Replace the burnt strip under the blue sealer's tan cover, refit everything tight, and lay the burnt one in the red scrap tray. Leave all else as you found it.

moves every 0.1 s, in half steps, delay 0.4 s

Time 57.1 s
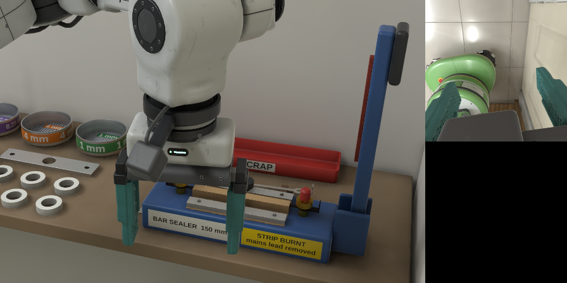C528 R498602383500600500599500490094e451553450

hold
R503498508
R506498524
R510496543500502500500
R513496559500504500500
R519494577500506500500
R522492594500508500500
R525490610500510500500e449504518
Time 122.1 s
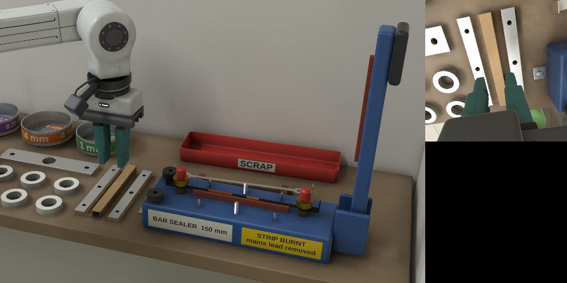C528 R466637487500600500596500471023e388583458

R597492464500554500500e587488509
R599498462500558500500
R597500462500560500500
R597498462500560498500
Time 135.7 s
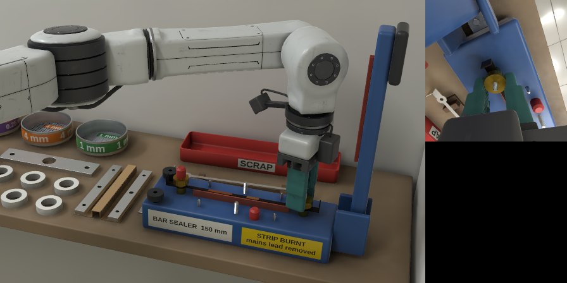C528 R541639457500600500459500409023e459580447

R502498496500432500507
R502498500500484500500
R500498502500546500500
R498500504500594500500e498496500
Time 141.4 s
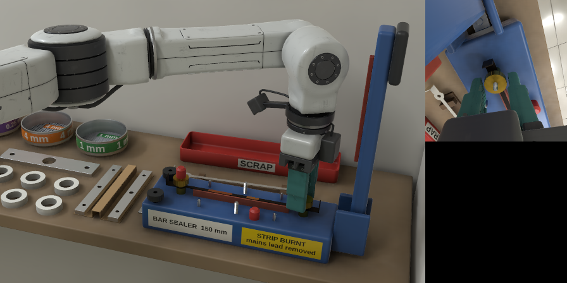C528 R541639457500600500446500416030e459580447

R496500496500408500500e494502502
R496500494500386500500
R496500494500382500500e496502502
R497500492500380500500
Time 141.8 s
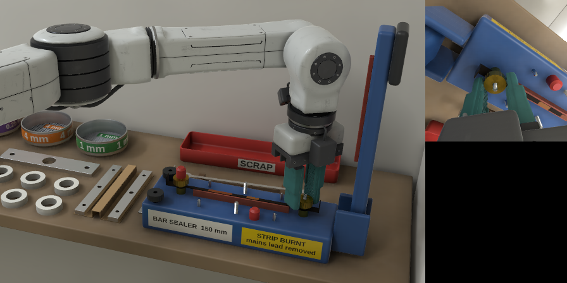C528 R541639458500600500412500452024e460580447

R499500492500380500500
R501500492500382500500e502502500
R501500494500390500500e502500500
R502500496500430500500
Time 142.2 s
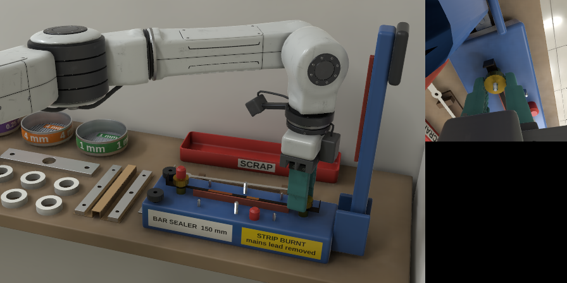C528 R541639457500600500469500405024e459580447

R500500498500472500500
hold
hold
R500500500500504500510
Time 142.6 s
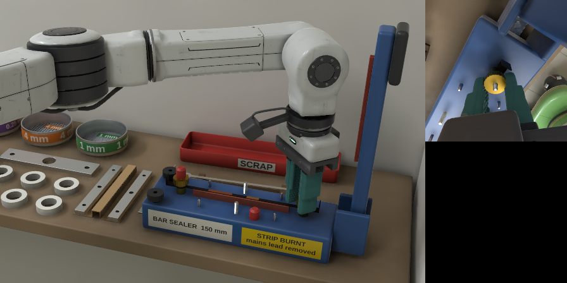C528 R541639455500600500551500414024e459581447

R500500500500514500506
R498500502500552500500
R496500504500592500500e498496502
R499500506500614500500
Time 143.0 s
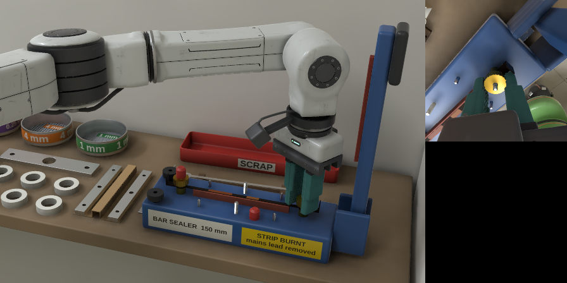C528 R541639455500600500561500421024e459581447

R501500508500618500500
R501500506500618500500e504492500
R502498506500618500500
R504498506500620500500
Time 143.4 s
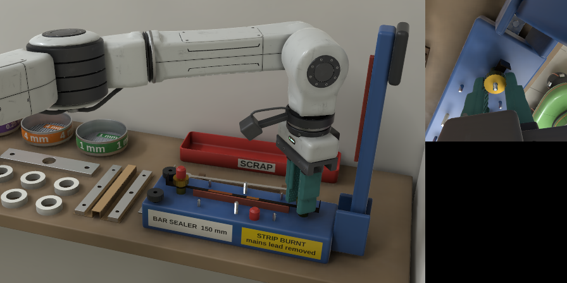C528 R541639456500600500529500404028e458581447

R504500504500612500490
R502500502500568500500
R500498500500514500500e500494500
R498498498500454500500
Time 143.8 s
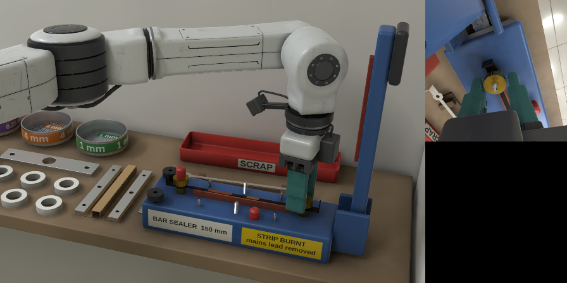C528 R541639457500600499446500416030e459580447

R496498496500406500496
R496498494500384500500e492500505
R496498494500382500500
R497498492500382500500
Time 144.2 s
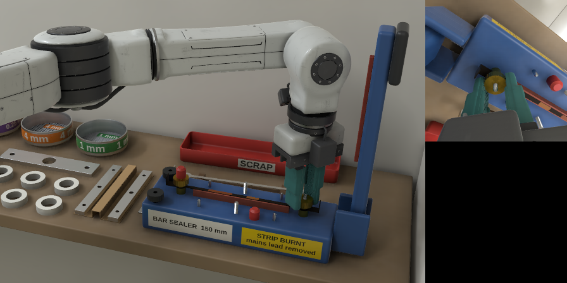C528 R542639458500600499412499452023e460580446

R499498492500382500500e500504500
R501498492500382500500e502498500
R501498494500390500510
R502498496500432500507
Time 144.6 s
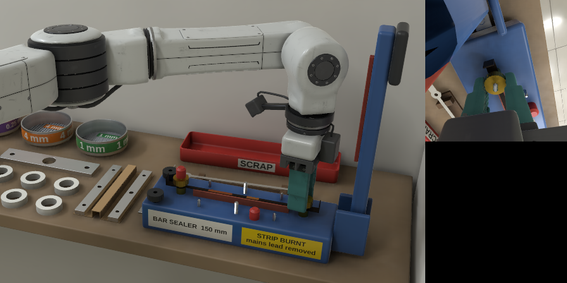C528 R541639457500600499470500405023e459580447

R500498498500484500500
R498498502500546500500
R496498504500594500500
R497500506500614500500e498492502
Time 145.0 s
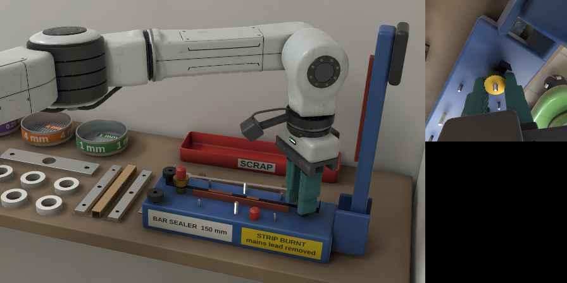C528 R541639455500600500551500414023e459581447

R501500506500618500500
R503498508500618500500
R502500506500618500500
R502500506500618500500e504492498
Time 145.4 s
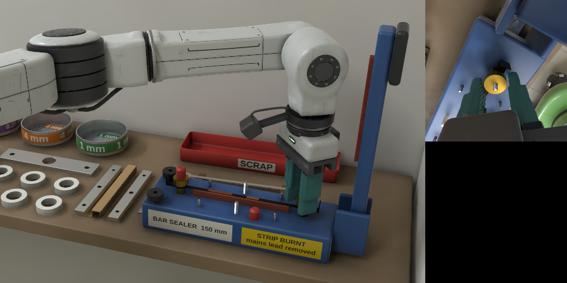C528 R541639456500600500529500404030e458581447

R504500504500612500489
R504498504502570500500
R500500500500514498500
R498498498500452498500
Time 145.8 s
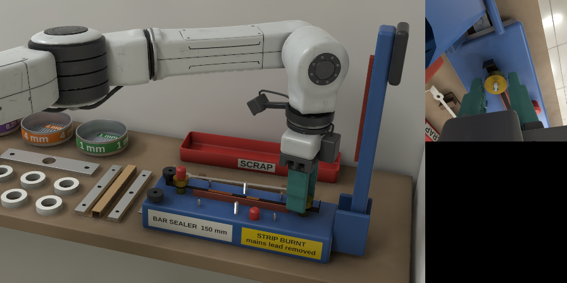C528 R541639457500600499446499416030e459580447

R496500496500406500500e494502502
R496500494500386502500
R495500492500382500500
R497500492500382500500e498504502
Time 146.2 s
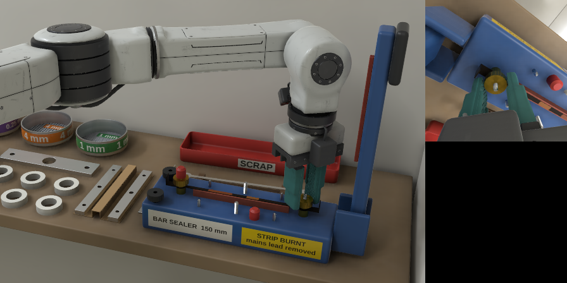C528 R542639458500600500412500452025e460579447

R499500492500382500500e500496502
R501500492500382502500
R501500492500388500500
R502500496500428500500
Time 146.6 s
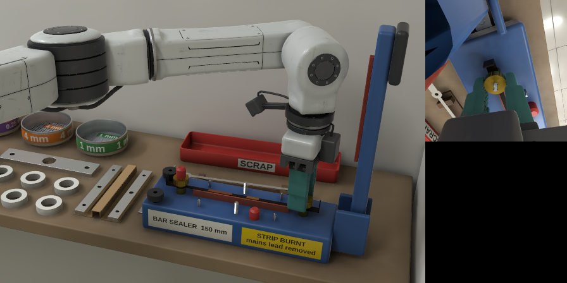C528 R541639457500600500470500405024e458581447

hold
R500500498498496500500
hold
hold
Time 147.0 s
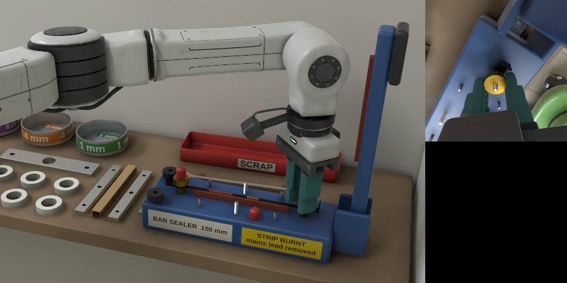C528 R541639455500600501551500414024e459581447

R500500498500502500510
R498500500500512500506
R498500502500552500500
R496500504500594500500e498494502
R499498506500614500500
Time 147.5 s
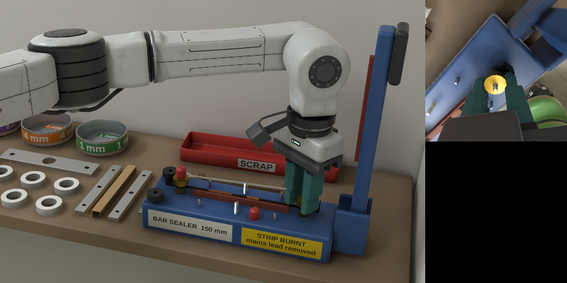C528 R541639455500600500561500421024e459581447

R499498508500618500500
R502500506500620500500e504492500
R502500506500620500500
R504498506500618500500
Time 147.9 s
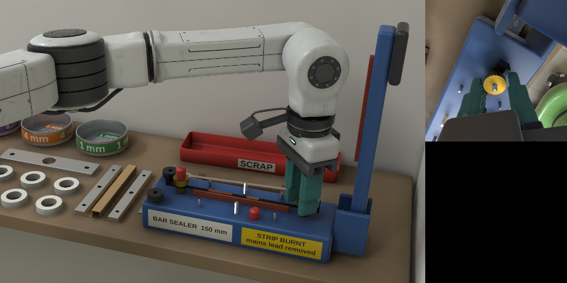C528 R541639456500600500529500404030e459581447

R504498506500610500489
R504500502500568500500
R500500500500514500500
R498500498500452500500e496494502
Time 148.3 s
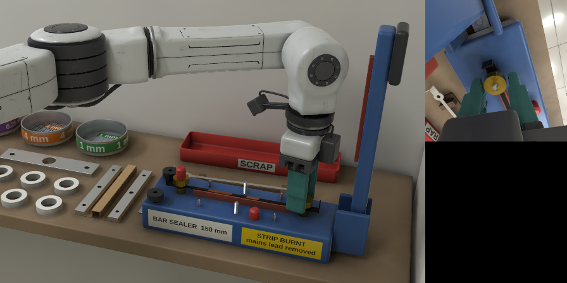C528 R541639457500600500446500416030e459580447

R496498496500408500500
R494500495500386500500
R496498494500382500500
R497498492500382500500e498498502
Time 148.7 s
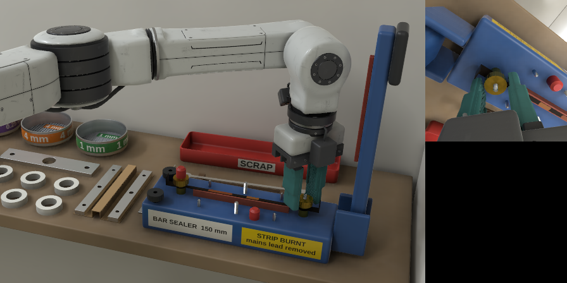C528 R542639458500600500412500452026e460580447

R499498492500380500500
R499498492500380500500
R501498492500390500510
R499498494498432500506
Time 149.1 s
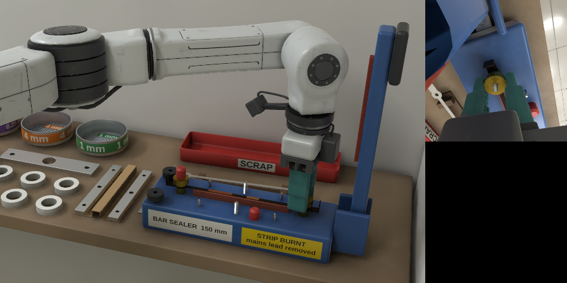C528 R541639457500600500469500405024e459581447

R500498498498486500500
R498500502500546500500e500494500
R498500504500592500500
R499500506500614500500
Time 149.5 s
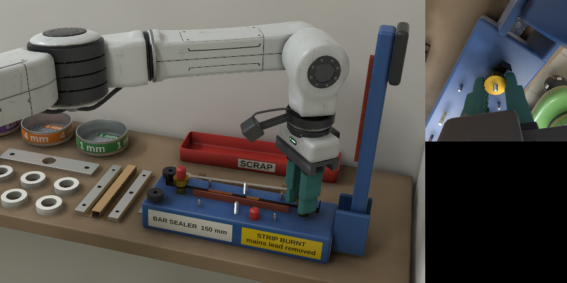C528 R541639455500600500551500414024e459581447

R499502506500620500500e500492502
R501498506500620500500
R503496508500618500500
R504498506500618500500
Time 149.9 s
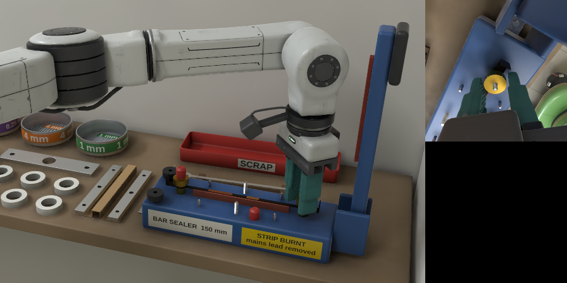C528 R541639456500600500530500405030e458581447

R504502504500610500489e506498496
R502500502500568500500
R500500500500516500500
R498500498500454500500
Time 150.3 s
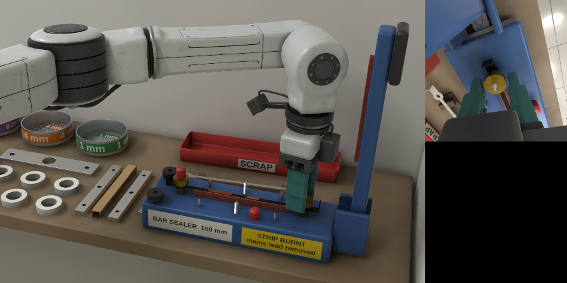C528 R541639457500600499446499416030e459580447

R496498496502406500500e492498505
R496498494500384500500
R495498492500382500500
R497498492500382500500e496500502
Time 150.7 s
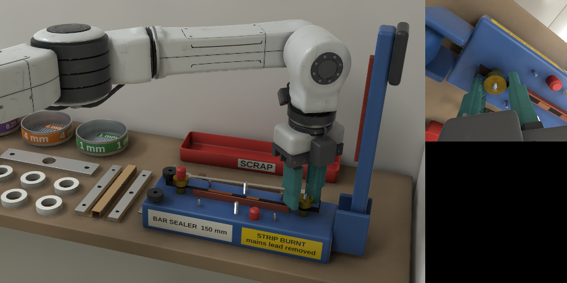C528 R541639458500600499412499452026e460580446

R499498492500382500500
R501498492500382500500
R501498492500388500500
R501498494500428500500
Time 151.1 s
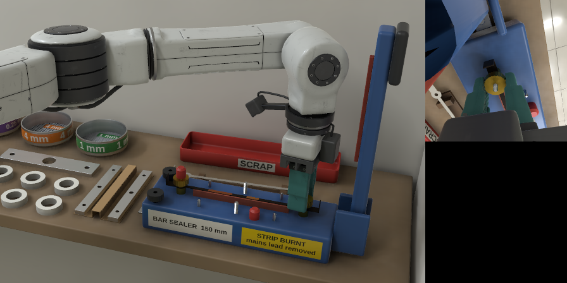C528 R541639457500600500469500405023e459580447

hold
hold
hold
R498498498500502500510
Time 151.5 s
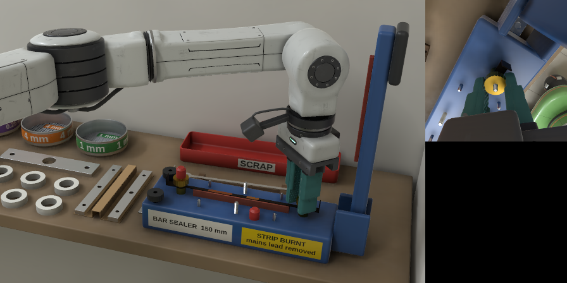C528 R541639455500600500551500414023e459581447

R498498498500512500507e500492502
R498498500500554500500
R496498504500596500500
R497498506500616500500e500496502
R499500508500618502500
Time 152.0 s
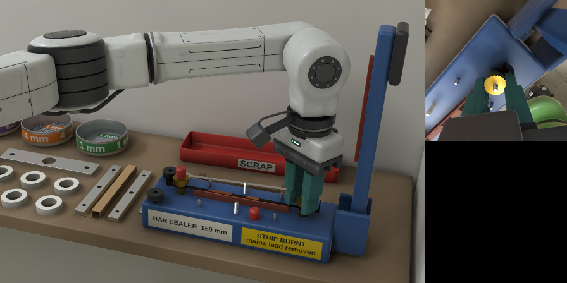C528 R541639455500600500561500421023e459582447

R501500506500618500500
R502500504500620500500e504492500
R504500506500620500500
R506498505500610500489
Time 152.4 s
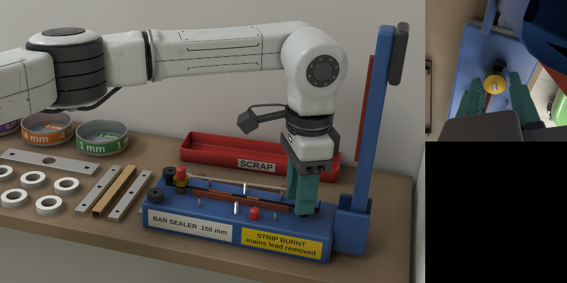C528 R540639456500600500508500400030e458581447

R504498504500568500500
R500498500500514500500
R496498498500452500500e494498502
R496498496500406500500
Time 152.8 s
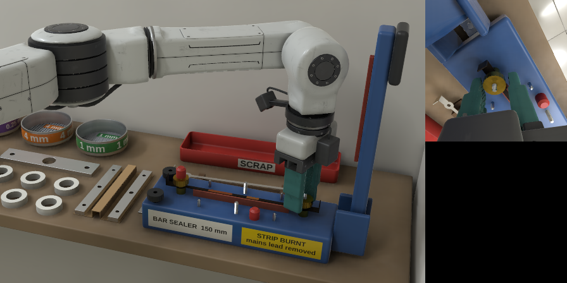C528 R541639457500600500429500430030e459580447

R496498494500386500500
R495498492500382500500e494498504
R497498492500382500500
R499498492500382500500
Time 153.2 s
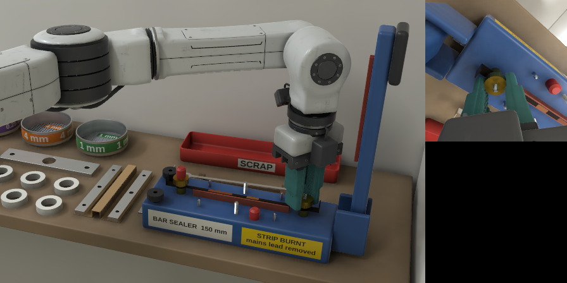C528 R541639458500600500419500441024e460580447

R501498492500382500500
R501498492500390500510e504502498
R501498494500432500507e502494500
R500498498500484500500
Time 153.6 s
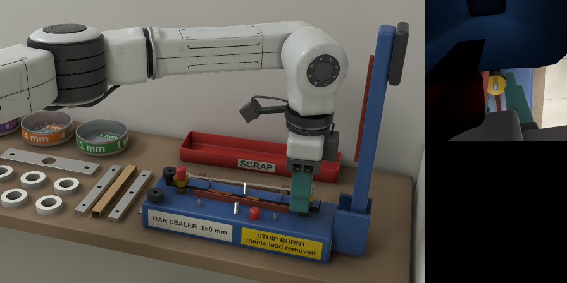C528 R541639456500600500491500400023e458580447

R498498502500546500500
R497498506500594500500
R497502506500614500500
R501500506500618500500e502492500
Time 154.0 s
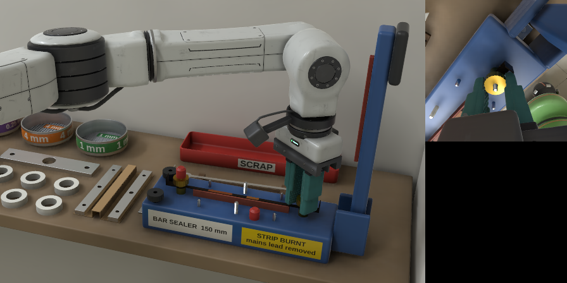C528 R541639455500600500559500419024e459580447

R502500506500618500500
R502498506500618500500
R502502506500620500500
R504500506500612500489e508496495
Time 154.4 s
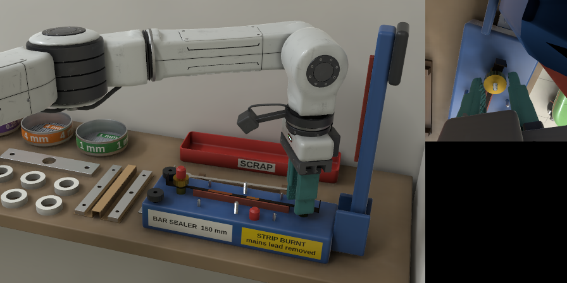C528 R540639456500600500508500400030e458581448

R504500502500568500500
R502498500500514500500
R496500498500452500500
R496496496500406500500e492498505
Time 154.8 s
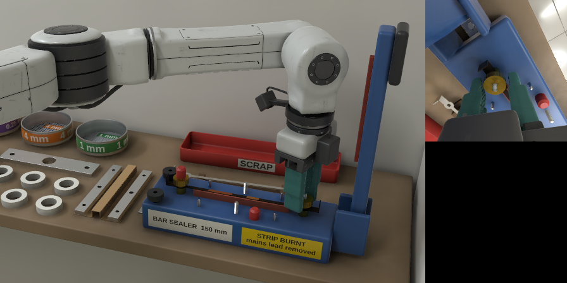C528 R541639457500600500429500430030e459580447

R494496495500386500500
R495496492500382500500
R497494492500382502500e498498500
R497494492500382502500e500496500
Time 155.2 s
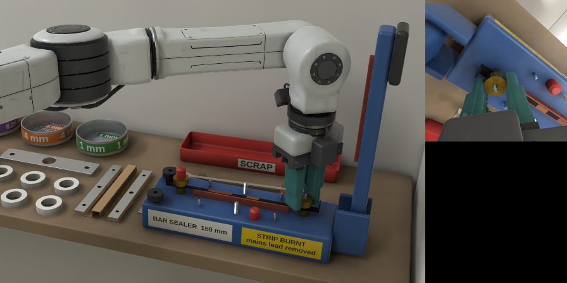C528 R541639457500600499419500441024e460580447

R499492492500380500500
R501492492500388500500
R499492494500430500500
R500492496498474500500
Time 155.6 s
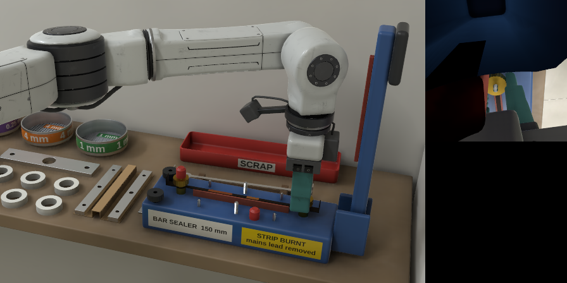C528 R541639456500600500491500400024e459580447

hold
hold
R500478498
R498460500500504500500e498470504
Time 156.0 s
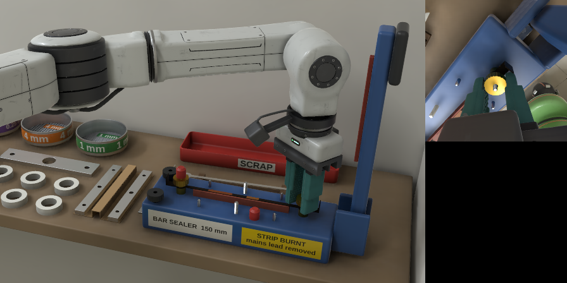C528 R541638455500600501560500420024e459581447

R489452509500518500500e489466509
R476460522500538500500
R457476542500566500500
R445494557500590500500
